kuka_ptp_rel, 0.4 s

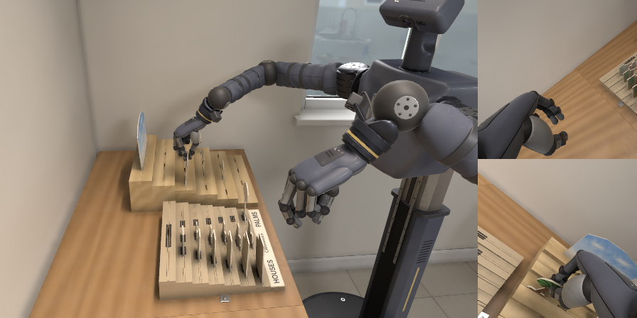R joints 79 58 -87 100 52 -64 60, 607 -303 1005, 0 0 -100, 99 -16 0, 0, tips 15 38 124, 24 51 126, 5 51 124, -10 40 62, -21 39 56. L joints 88 72 -62 107 81 -81 25, 530 350 1202, 0 0 -100, -99 17 0, 19, tips 15 -30 124, 24 -64 125, 7 -64 125, -10 -40 66, -21 -39 60. Torso joints 762. Base. Camera 807 781 1549, -30 -84 -45, -95 31 6

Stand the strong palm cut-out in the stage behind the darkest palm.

R: PTP_REL {A1 3.72, A2 -0.63, A3 -0.48, A4 6.04, A5 0.49, A6 -5.79, A7 4.25}
R: SET_ring({ring_x 0.1, ring_y 0.0, ring_z -2.6})
R: SET_little({little_x -0.5, little_y -0.2, little_z -1.6})
L: PTP_REL {A1 0.06, A2 -0.35, A3 -0.05, A4 -0.39, A5 -0.09, A6 -0.13, A7 -0.08}
SET_torso({t1 -0.8})
